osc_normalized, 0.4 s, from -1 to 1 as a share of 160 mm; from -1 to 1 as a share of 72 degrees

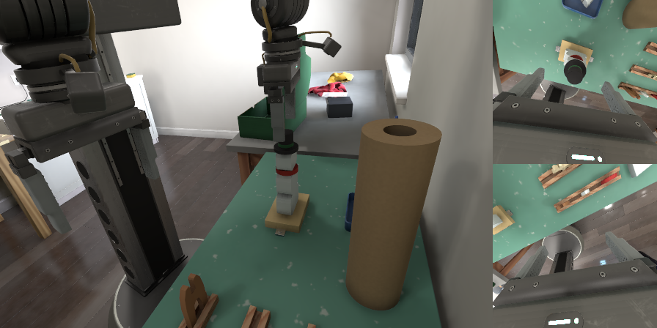R 416 -258 252, 0 0 -100, 0 -100 0, 110. L 478 75 229, 0 0 -100, 30 -95 0, 110. Base. Camera 727 -376 422, -55 69 -48, 81 57 -10

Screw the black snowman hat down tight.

[0.000, 0.000, 0.000, 0.000, 0.000, 0.000, -1.00, -0.196, 0.085, 0.327, -0.001, -0.002, 0.246, -0.99, 0.000, 0.000, 0.000]
